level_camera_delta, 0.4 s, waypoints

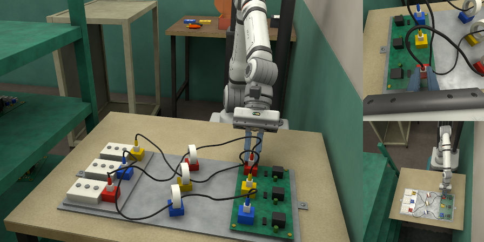R 172 466 719, -15 77 -63, -97 0 24, 13. Base. Camera 519, 0 45 89, 100 0 0

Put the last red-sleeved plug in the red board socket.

R500500500500500500515 B500500500
